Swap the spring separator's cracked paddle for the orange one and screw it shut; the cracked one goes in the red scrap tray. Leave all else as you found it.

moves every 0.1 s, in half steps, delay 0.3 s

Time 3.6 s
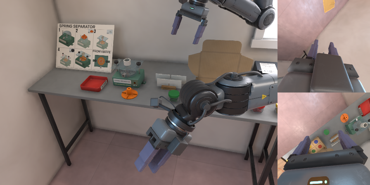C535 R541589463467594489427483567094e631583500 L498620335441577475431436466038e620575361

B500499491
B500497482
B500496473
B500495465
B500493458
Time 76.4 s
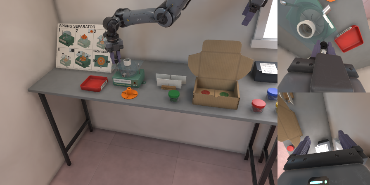C535 R628596532478594526534483593094e696591463 L458647535500600500408500460025e528573501

L500500500500578500500
L500500500500598500500
L500500500500604500500
L501500498500606500500
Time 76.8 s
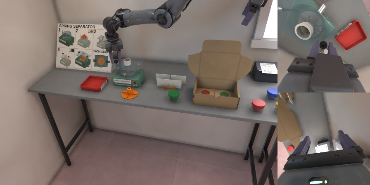C535 R628596533478594526534483593094e696591463 L457647535500600500402500480034e528574500

L501500498500604500500
L500500500501604498500
L499500502501604498500
L500500500502602501500
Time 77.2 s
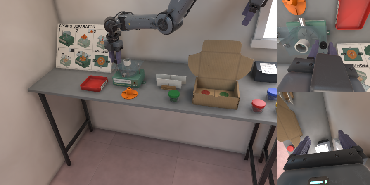C535 R628596532478594526534483593094e696591463 L458647535499600499418500557034e529579491

L500500500502602501500
L501502498500604500500
L500500500500604500500
L500500500501604498500
